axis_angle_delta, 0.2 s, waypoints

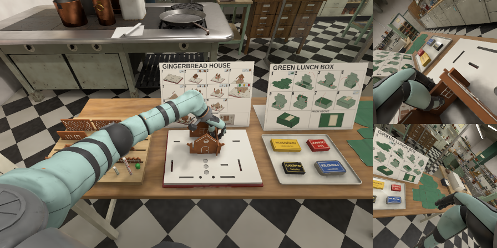R 395 -386 1276, -1 0 -100, 91 -42 -1, 81, tips 13 -10 103, 18 89 104, 3 90 105. L 571 100 923, 0 -3 -100, -35 94 -2, 4, tips 13 -31 105, 17 -47 106, 4 -47 106. Base. Camera 86 29 1484, 65 27 -71, 37 -93 -1

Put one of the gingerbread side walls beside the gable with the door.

right position: 0.0 0.0 0.0; rotation: -1.00 0.07 0.07 0.1; thumb: 0.0 0.0 0.0
left position: 0.0 0.0 -0.1; gripper: 0.7; thumb: 0.0 0.2 0.0; index: 0.0 -0.2 0.0; middle: 0.0 -0.3 0.0
base: 0.0 0.0 0.0
